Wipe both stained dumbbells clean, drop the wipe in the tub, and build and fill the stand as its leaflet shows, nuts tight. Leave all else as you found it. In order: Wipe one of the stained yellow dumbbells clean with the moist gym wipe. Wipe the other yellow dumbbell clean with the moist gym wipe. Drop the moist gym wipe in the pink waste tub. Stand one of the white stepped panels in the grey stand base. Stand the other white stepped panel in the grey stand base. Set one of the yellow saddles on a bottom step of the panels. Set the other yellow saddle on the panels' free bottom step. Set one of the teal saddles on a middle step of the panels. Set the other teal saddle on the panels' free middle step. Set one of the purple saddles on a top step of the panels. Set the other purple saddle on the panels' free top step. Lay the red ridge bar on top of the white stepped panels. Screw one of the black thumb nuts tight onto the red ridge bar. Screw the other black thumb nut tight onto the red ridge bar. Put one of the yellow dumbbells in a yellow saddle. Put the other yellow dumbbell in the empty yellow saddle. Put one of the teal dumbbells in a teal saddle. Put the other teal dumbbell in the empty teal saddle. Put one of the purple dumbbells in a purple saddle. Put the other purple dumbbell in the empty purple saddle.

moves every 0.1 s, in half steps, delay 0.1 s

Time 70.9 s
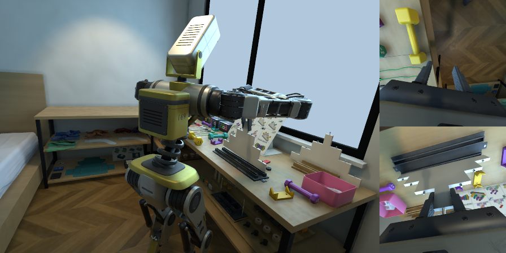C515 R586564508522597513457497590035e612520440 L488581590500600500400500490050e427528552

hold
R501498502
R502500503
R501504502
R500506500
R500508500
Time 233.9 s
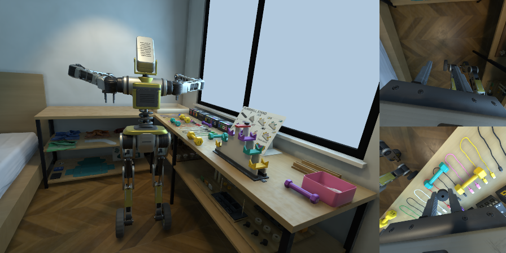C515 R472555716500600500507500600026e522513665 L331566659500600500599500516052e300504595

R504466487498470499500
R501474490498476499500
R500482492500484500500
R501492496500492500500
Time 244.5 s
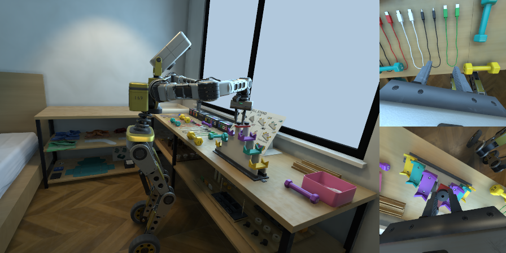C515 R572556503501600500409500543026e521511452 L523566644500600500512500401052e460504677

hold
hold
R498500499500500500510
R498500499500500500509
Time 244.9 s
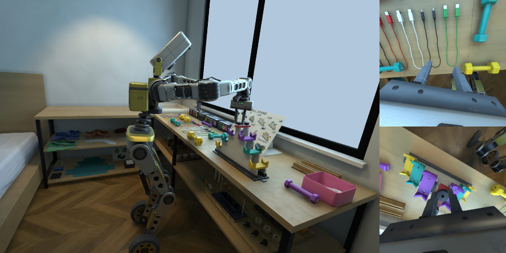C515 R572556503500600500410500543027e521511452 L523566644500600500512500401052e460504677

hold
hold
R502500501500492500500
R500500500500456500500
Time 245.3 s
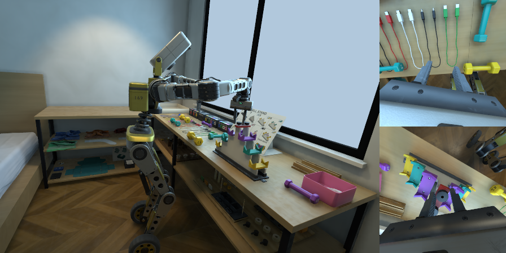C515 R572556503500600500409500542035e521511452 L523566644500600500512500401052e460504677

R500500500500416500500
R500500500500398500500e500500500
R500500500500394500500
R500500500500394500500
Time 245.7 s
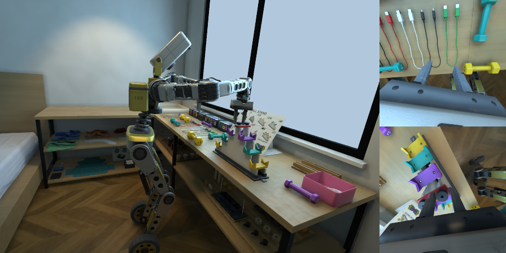C515 R572556503500600501402500481035e521511452 L523566644500600500512500401052e460504677

R500502500500394500500
R500500500501394498500e500498500
R500500500501394498500
R500500500500396500500
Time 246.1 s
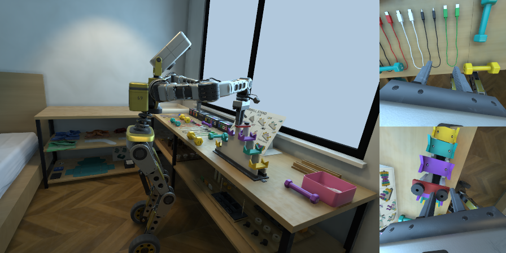C515 R572556503500600501447501415035e521512452 L523566644500600500512500401052e460504677

R500500500500396500500
R502500501501394498500
R500500500501394498500
R500500500500394500500e501496502
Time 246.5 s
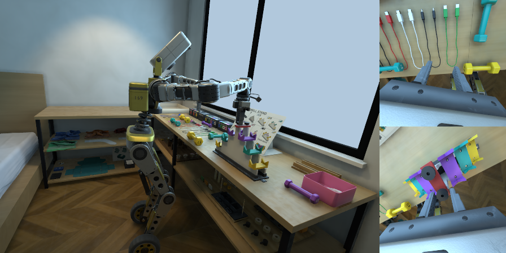C515 R572556503500600501524501403035e522512452 L523566644500600500512500401052e460504677

R500500500500394500500
R500500500501394498500
R500500500501394498500
R501500498500396500500
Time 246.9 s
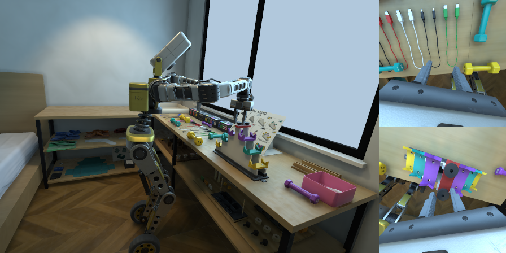C515 R572556503500600501587500451035e522513452 L523566644500600500512500401052e460504677

R500500500498396499500
R500500500500394500500e500498500
R500500500500394500500
R500500500501394498500
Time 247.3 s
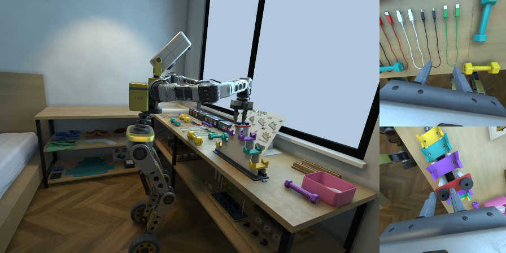C515 R572556503500600501596500528035e522513452 L523566644500600500512500401052e460504677

R500500500500394500500
R500500500500394500500
R500500500500394500500
R500500500500394500500e498494499
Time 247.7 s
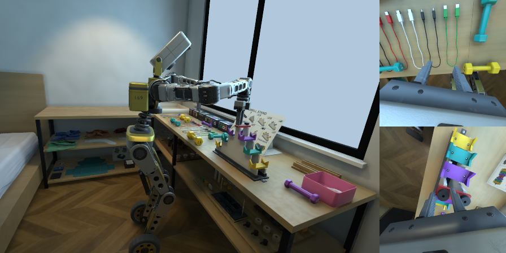C515 R572556503500600501545499589035e522514452 L523566644500600500512500401052e460504677

R500500500501394498500
R500498500501396498500
R500500500500400500500
R502502501498428499500
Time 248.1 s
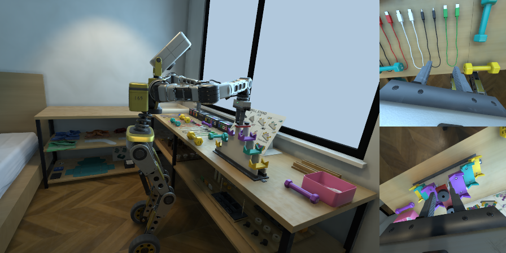C515 R572556502500600501468499595035e522514452 L523566644500600500512500401052e460505677

R501500502498460499500
R499500502500482500500
R500500500500496500500
hold
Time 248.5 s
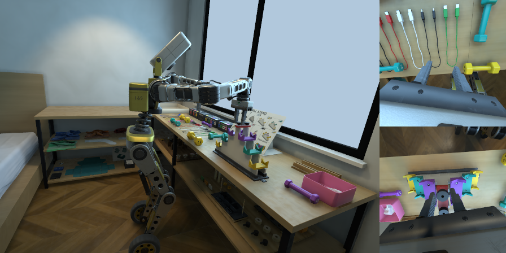C515 R572556503500600500443500582035e522514452 L523566644500600500512500401052e460505677

R500500500500500500465
R500500500500500500500
hold
hold
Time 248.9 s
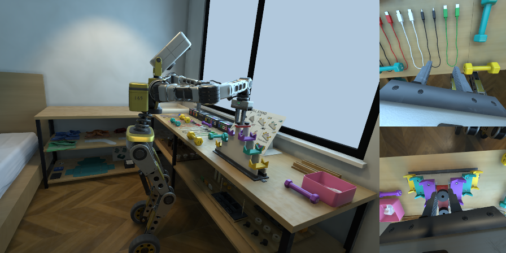C515 R572556503500600500443500582026e522514452 L523566644500600500512500401052e460505677

R500500500500508500500
R500500500500546500500
R500500500500586500500
R500500500500604500500e500496500
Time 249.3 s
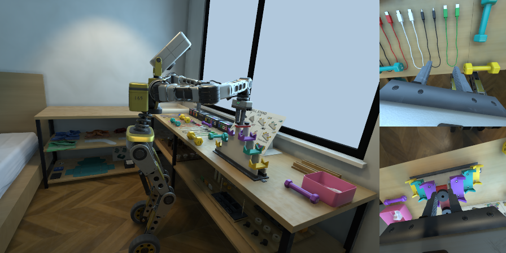C515 R572556503500600500465500593026e522514452 L523566644500600500512500401052e460505677

R500500500500608500500
R500500500500608500500
R501500498500608500500
R501500498500608500500e498490499
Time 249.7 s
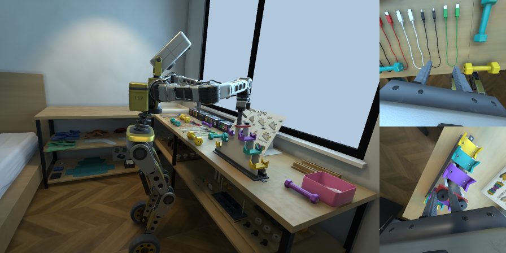C515 R572556503500600500544500590026e522514452 L523566644500600500512500401052e460504677

R501500498500608500500
R501500498500608500500
R501500498500608500500
R501500498500608500500
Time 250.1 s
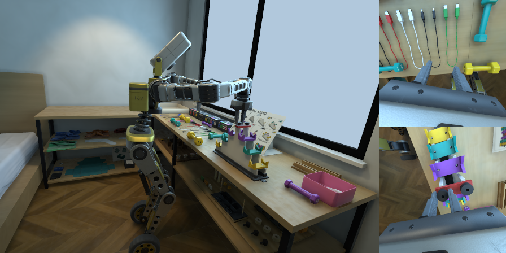C515 R572556503500600500596500529026e522513452 L523566644500600500512500401052e460504677

R501498498500608500500
R499498498500608500500
R499498498500608500500
R501498498500608500500e498490499
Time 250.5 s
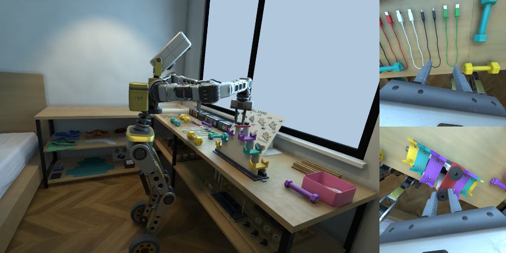C515 R572556503500600500586500449026e522513452 L523566644500600500512500401052e460504677

R500498500500608500500
R498498499500608500500
R498498499500608500500
R500498500500608500500
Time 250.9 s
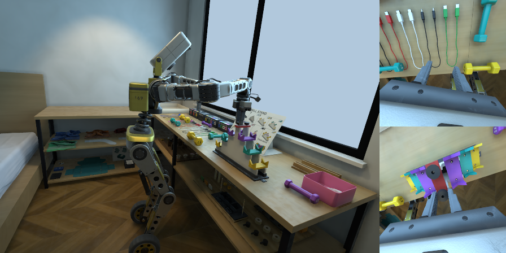C515 R572556503500600500521500402026e522512452 L523566644500600500512500401052e460504677

R500498500500608500500
R500498500500608500500
R498498499500608500500e498490499
R498498499500608500500
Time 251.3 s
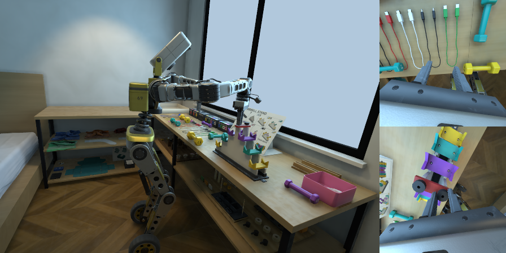C515 R573556503500600500443500418026e522512452 L523566644500600500512500401052e460504677

R500498500500608500500
R500498500500608500500
R500498500500608500500
R500498500500606500500
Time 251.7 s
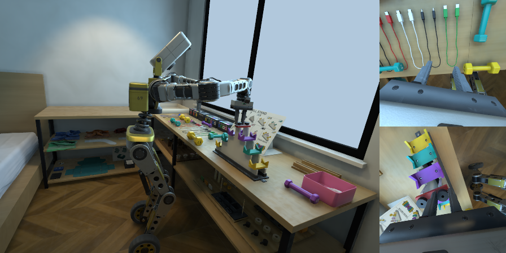C515 R573556503500600500401500487026e522511452 L523566644500600500512500401052e460504677

R500498500500600500500
R500498500500562500500
R500498500500522500500
hold
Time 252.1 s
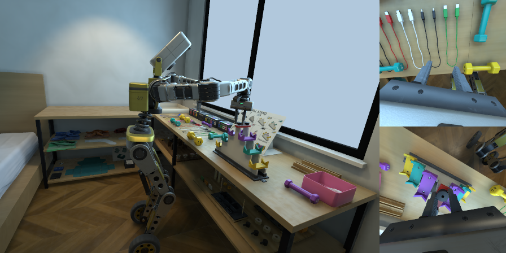C515 R573556503500600500410500543026e522511452 L523566644500600500512500401052e460504677

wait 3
R500496500
hold
hold
R498496499500500500510
R498496499500500500509
hold
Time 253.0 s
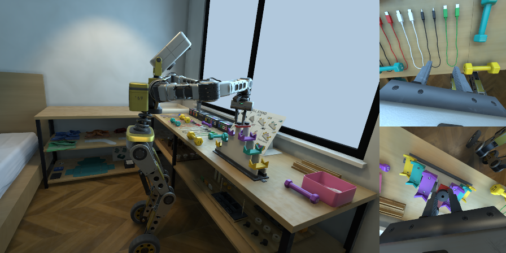C515 R573556503500600500410500544027e522511452 L523566644500600500512500401052e460504677

hold
R500502500500476500500e498492499
R500500500500432500500
R500500500500404500500
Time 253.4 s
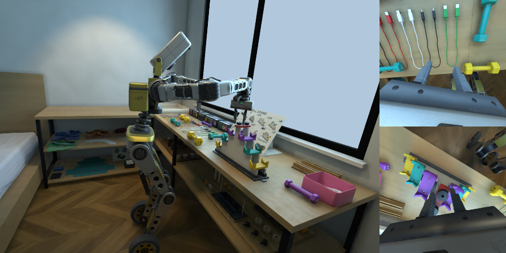C515 R572556503500600500407500537035e522510452 L523566644500600500512500401052e460504677

R500502500500396500500
R500500500500394500500
R500500500500394500500
R500500500500394500500
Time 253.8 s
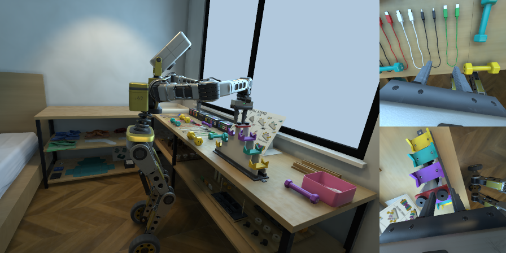C515 R572556503500600500408500462035e522511452 L523566644500600500512500401052e460504677

R500500500500394500500e500500500
R500500500500394500500
R500500500501394498500
R500500500501396498500
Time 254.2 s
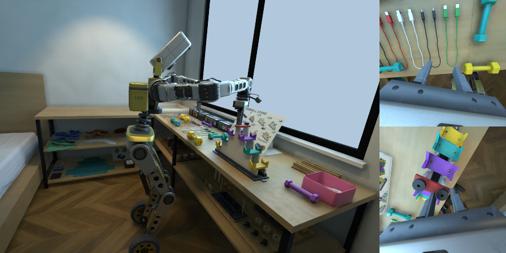C515 R572556503500600500464500407035e522512452 L523566644500600500512500401052e460504677

R500500500500396500500e501496502
R500500500500394500500
R500498500500394500500
R500500500500394500500
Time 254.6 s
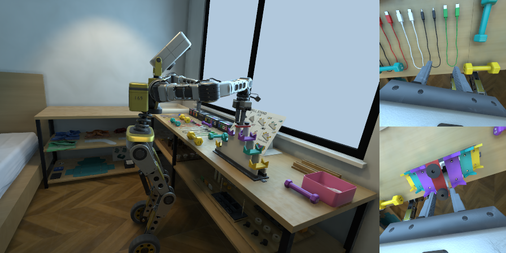C515 R572556503500600500542500409035e522512452 L523566644500600500512500401052e460505677

R500500500500394500500
R500500500500394500500
R500500500500394500500e500498500
R500500500500396500500
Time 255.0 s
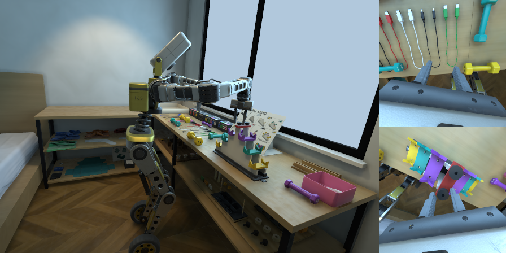C515 R572556503500600500595500468035e522513452 L523566644500600500512500401052e460504677

R500500500500396500500
R500500500500394500500
R500500500500394500500
R500500500500394500500
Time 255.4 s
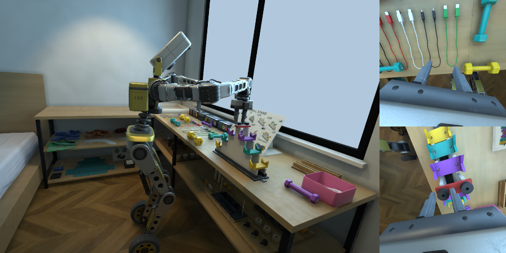C515 R572556503500600500589500546035e522513452 L523566644500600500512500401052e460504677

R500500500500394500500e500498500
R500500500500394500500
R500500500500394500500
R500500500500394500500
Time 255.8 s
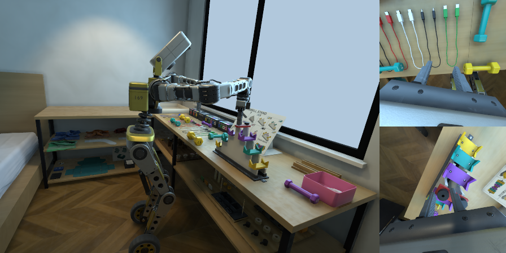C515 R572556503500600500527500596035e522514452 L523566644500600500512500401052e460504677

R500500500500396500500
R500502500500414500500e501496502
R500502500500444500500
R500500500500472500500
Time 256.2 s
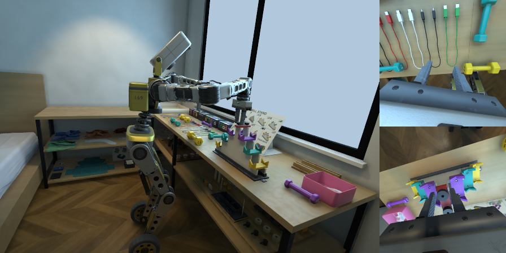C515 R572556503500600500455500589035e522514452 L523566644500600500512500401052e460504677

R500500500
hold
R500500500500500500500
R500500500500500500465
hold
